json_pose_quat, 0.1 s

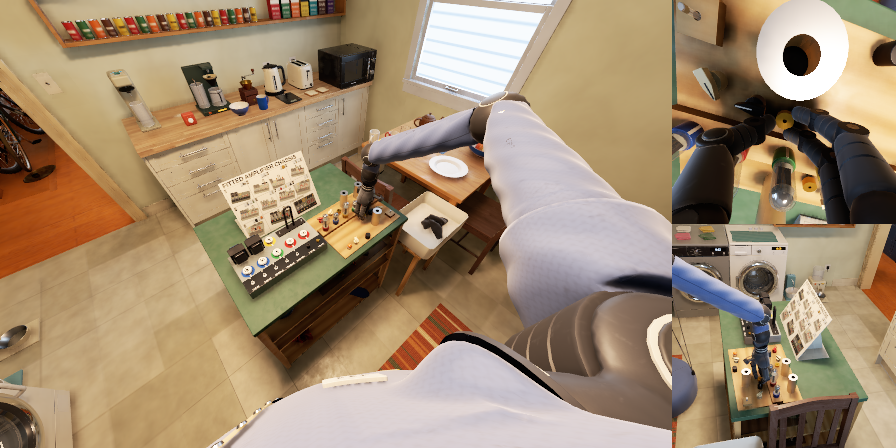R 876 -391 871, 4 0 -100, -62 78 -2, 14, tips 0 -22 177, 15 19 178, -15 10 179. Base. Head -17 49. Camera 149 -15 1718, 62 -20 -76, -29 -96 1
{"arm": {"position": [0.876, -0.391, 0.871], "rotation": [0.017, -0.330, 0.944, -0.006], "gripper": 0.014, "thumb": [0.000, -0.022, 0.177], "index": [0.015, 0.019, 0.178], "middle": [-0.015, 0.010, 0.179]}, "base": [0.000, 0.000, 0.000], "head": [-0.294, 0.847]}

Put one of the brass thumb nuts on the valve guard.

{"arm": {"gripper": 0.000, "thumb": [0.000, -0.010, 0.172], "index": [0.015, 0.010, 0.175], "middle": [-0.015, 0.004, 0.175]}}
